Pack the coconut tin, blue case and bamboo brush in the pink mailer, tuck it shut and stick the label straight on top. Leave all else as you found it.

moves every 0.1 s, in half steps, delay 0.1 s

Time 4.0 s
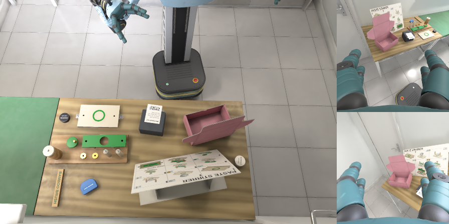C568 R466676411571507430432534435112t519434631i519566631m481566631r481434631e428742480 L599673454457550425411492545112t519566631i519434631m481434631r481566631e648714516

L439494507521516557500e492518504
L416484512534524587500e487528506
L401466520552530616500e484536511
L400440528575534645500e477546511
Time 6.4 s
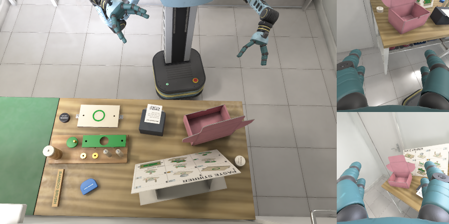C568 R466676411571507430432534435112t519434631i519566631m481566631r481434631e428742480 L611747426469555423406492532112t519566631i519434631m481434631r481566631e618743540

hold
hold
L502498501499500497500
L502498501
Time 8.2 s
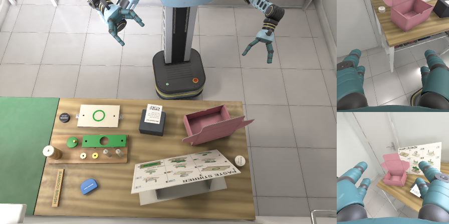C568 R462681407566512426427530439092t519446632i519554632m481554632r481446632e428743483 L615745426471557423406500535112t519566631i519434631m481434631r481566631e620743538

R419594433510528527500t500519500i500473499m500473499r500527499
R417596433510528528500t500503500i500495500m500495500r500505500
R417596433512528527500t500493498i500509498m500509498r500491498
R415598432514528528500
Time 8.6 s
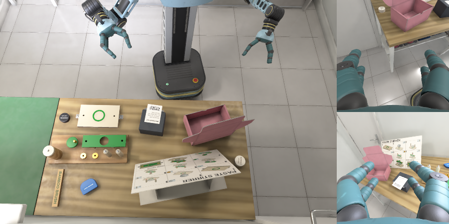C568 R449696396553523419416522451063t519459632i519537633m481537633r481463633e428744487 L615745426471557423406500535112t519566631i519434631m481434631r481566631e620743538

R415596432515528526500t500494499
R415598432517526526500
R416596430517526525500i500502500m500502500
R418596431517526525500
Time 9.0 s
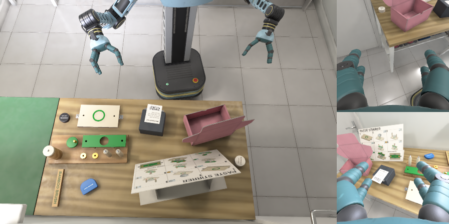C568 R436711385538536414407513465088t519447631i519552631m481552631r481448631e426743488 L615745426471557423406500535112t519566631i519434631m481434631r481566631e620743538

R419592433518524523500
R424588437518524521500
R437572450515520518500
R451554463513514513500
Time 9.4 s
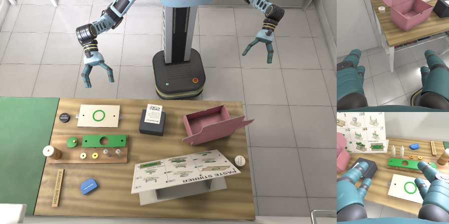C568 R423726374522547415403505477090t519447631i519553631m481553631r481448631e424740485 L615745426471557423406500535112t519566631i519434631m481434631r481566631e620743538

R470530477
hold
R494504498501504503500
hold
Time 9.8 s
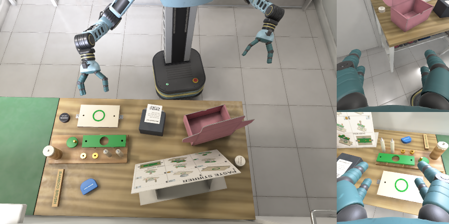C568 R417733369515553416401501483090t519447631i519553631m481553631r481448631e422738482 L615744426471557423406500535112t519566631i519434631m481434631r481566631e620743538

hold
hold
hold
B505497501
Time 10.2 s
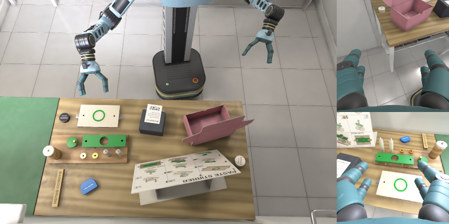C568 R417734369513553416401500484090t519447631i519553631m481553631r481448631e422738482 L615745426471557423406500535112t519566631i519434631m481434631r481566631e620743538

B513493503
B523487506
B531482509
B540477511
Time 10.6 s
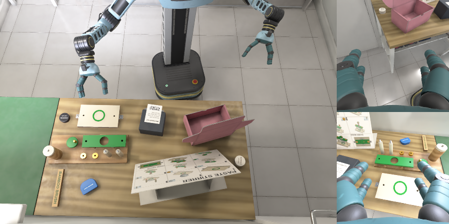C568 R416733364514553416401500483090t519447631i519553631m481553631r481448631e421738476 L614744423472557423406500534112t519566631i519434631m481434631r481566631e618743534

B547474512
B552471514
B556469515
B559467516
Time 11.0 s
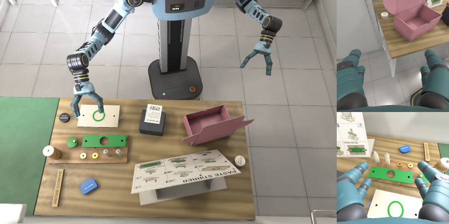C568 R414733339517553417402500480090t519447631i519553631m481553631r481448631e415738452 L610744405475557422405500531112t519566631i519434631m481434631r481566631e610743517

B561466516
B560467516
B558468516
B555470515
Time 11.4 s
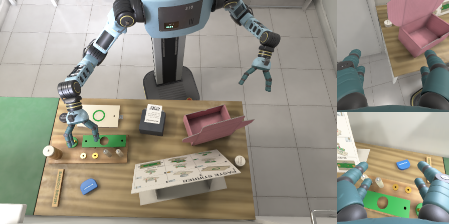C568 R413734306521553418403500475090t519447631i519553631m481553631r481448631e409738420 L606745381478557421404500526112t519566631i519434631m481434631r481566631e600743493

B550472513
B543475511
B536479510
B528484508
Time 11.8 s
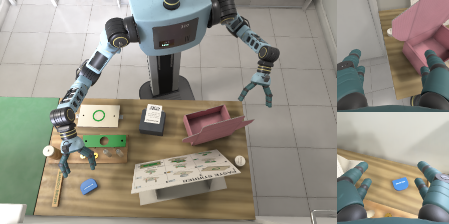C568 R414734278524553419404500471090t519447631i519553631m481553631r481448631e405738392 L603745361482558420403500523112t519566631i519434631m481434631r481566631e593743473

B519490505
B509495502
hold
hold
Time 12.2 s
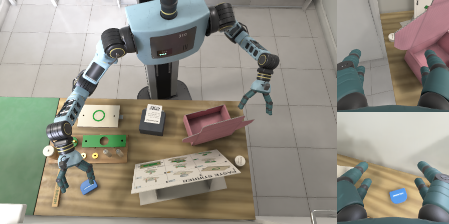C568 R415734267526553419405500470090t519447631i519553631m481553631r481448631e404738381 L603745353483558420402500521112t519566631i519434631m481434631r481566631e591743465

hold
hold
hold
hold
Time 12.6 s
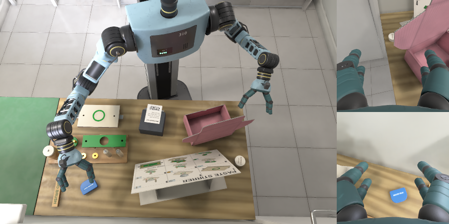C568 R415733268525553419405500470090t519447631i519553631m481553631r481448631e404738381 L603744354483557420402500521112t519566631i519434631m481434631r481566631e591743465

hold
hold
hold
hold
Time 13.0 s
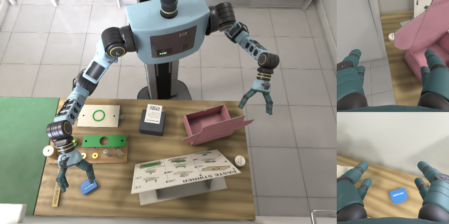C568 R415734268525553419405500470090t519447631i519553631m481553631r481448631e404738381 L603744354483557420402500521112t519566631i519434631m481434631r481566631e591743465

R494514504502496501500
R487532508506490502500
R474562515513482504500
R462586519516474508500
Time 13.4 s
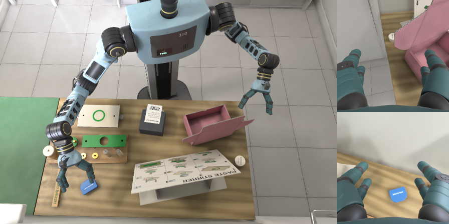C568 R414736268527555421406500467090t519447631i519553631m481553631r481448631e404738381 L603745354483557420402500521112t519566631i519434631m481434631r481566631e591743465

R455604523520468509500
R452610524520466509500
R459596522518472508500
R469574517515478507500
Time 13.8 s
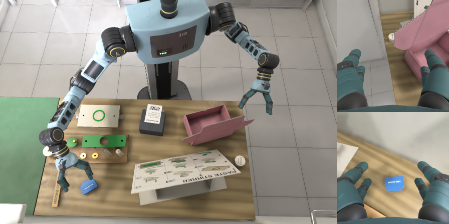C568 R407753272537564432412500452090t519447631i519553631m481553631r481448631e402737382 L603744354483557420402500521112t519566631i519434631m481434631r481566631e591743465

R482544511
R491522508505494504500
hold
hold
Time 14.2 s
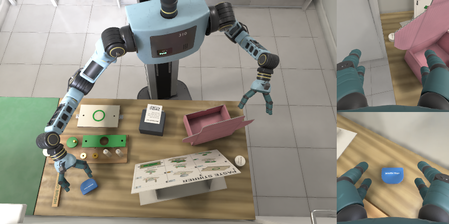C568 R404760273540568438416500446090t519447631i519553631m481553631r481448631e401735380 L603744354483557420402500521112t519566631i519434631m481434631r481566631e591743465

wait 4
R501496503
hold
hold
hold
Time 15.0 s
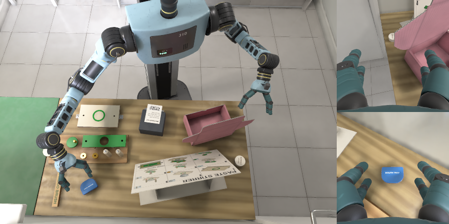C568 R404760273540568439416500446090t519447631i519553631m481553631r481448631e401735380 L603744354483557420402500521112t519566631i519434631m481434631r481566631e591743465

R505510497t500499500i500501500m500501500r500499500
R510524489
R518548477
R523568468r500499500
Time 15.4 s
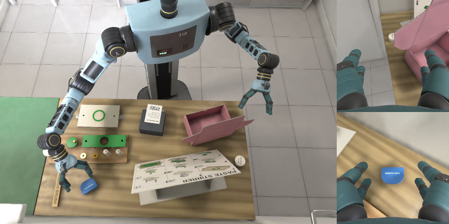C568 R405762272540568439416500446091t519447631i519554631m481554631r481447631e401735380 L603744354483557420402500521112t519566631i519434631m481434631r481566631e591743465

R526580466
R523580470500502500500t500506500i500494500m500494500r500507500
R517568480t500512500i500488500m500488500r500512500
R509554490t500512500i500488500m500488500r500512500
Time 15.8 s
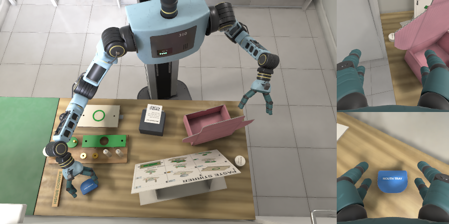C568 R409774267540568439416501446086t519450631i519551631m481551631r481450631e405737375 L603745354483557420402500521112t519566631i519434631m481434631r481566631e591743465

R505534497t500501500i500499500m500499500r500502500
Rt500505500i500493500m500493500r500508500
Rt500509499i500486499m500484499r500516499
Rt500516499i500477498m500475498r500525498
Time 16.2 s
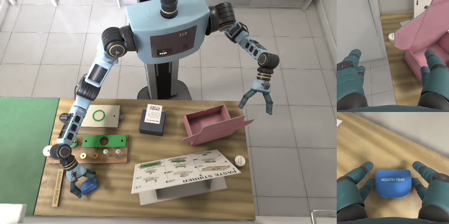C568 R409780266539568439416500446068t519458631i519542631m481545631r481457631e408738374 L603744354483557420402500521112t519566631i519434631m481434631r481566631e591743465

hold
Rt500495501i500507500m500495500r500504500
Rm500494500 L502500501t500495500i500505500m500505500r500495500
R499486502m500493500r500505500 L512500496500504500500t500488500i500512500m500512500r500488500
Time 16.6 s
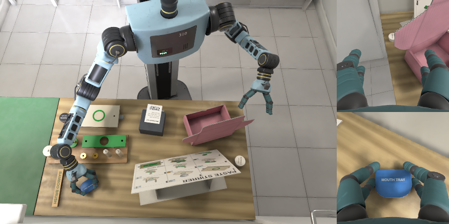C568 R409780266539568439416500446047t519466631i519530631m481544631r481457631e408738374 L603744354483557420402500521112t519566631i519434631m481434631r481566631e591743465

R503466503m500491500r500506500 L527502488503508499500t500488500i500512500m500512500r500488500
R520438509503494503500m500490500r500507500 L554508471504514499500t500489500i500511500m500511500r500489500
R546416515510486508500m500489500r500508500 L578512456507522498500t500489500i500511500m500511500r500489500
R573408526516478514500r500509500 L593518434509528497500t500496500i500502500m500502500r500498500
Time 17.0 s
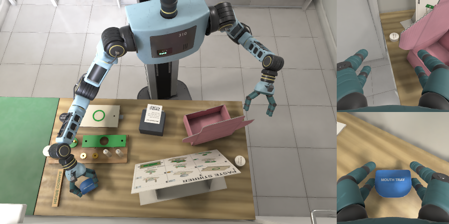C568 R411775266540569440416500445062t519461631i519539631m481544631r481457631e407738374 L607745351479559422403500526088t519551631i519448631m481448631r481553631e594742462

R596408536522470518500m500488499r500510500 L597518416510534495500t500494501i500511501m500511501r500489501
R609414546522466518500m500487499 L577520399510536495500t500497500i500502500m500502500r500498500
R617420555522464518500m500487499r500511500 L548520385508536494500t500497499i500503499m500503499r500497499
R618428564518466516500m500487499r500512499 L503522381506532496500t500501499i500499499m500499499r500501499
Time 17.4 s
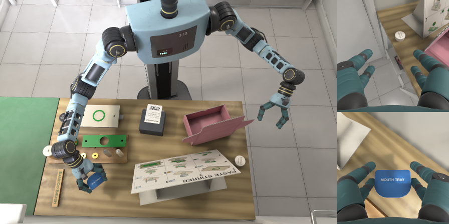C568 R425761272541578453425499434062t519461631i519539631m481543631r481456631e404734373 L620749338466563430410499543074t519545632i519455632m481455632r481545632e608736447

R618436570516466514500m500486499r500514499 L463524383501526496500t500489499i500518499m500518499r500482499
R618444577513466513500 L428524392499520497500t500499500i500502500m500502500r500498500
R619450581511466510500m500485499r500515499 L408528402496514501500
R621458588508466507500m500484499r500516499 L398532414493508502500
